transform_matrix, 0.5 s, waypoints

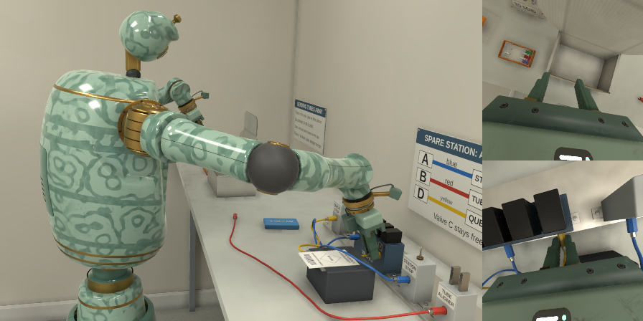R 561 -408 58, 33 -7 -94, -18 -98 1, 12. L 418 435 194, 52 -3 -85, -6 -100 -1, 50. Base. Camera -117 -1191 506, 38 90 -23, 92 -38 3
right matrix: 0.926 -0.184 0.329 0.561 -0.168 -0.983 -0.074 -0.408 0.337 0.013 -0.942 0.058; gripper: 0.012
left matrix: 0.851 -0.065 0.521 0.418 -0.059 -0.998 -0.027 0.435 0.522 -0.008 -0.853 0.194; gripper: 0.050
base: 0.000 0.000 0.000

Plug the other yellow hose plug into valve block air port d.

right matrix: 0.927 -0.184 0.328 0.560 -0.169 -0.983 -0.074 -0.408 0.336 0.013 -0.942 0.059; gripper: 0.039
left matrix: 0.851 -0.065 0.522 0.417 -0.059 -0.998 -0.027 0.435 0.522 -0.008 -0.853 0.194
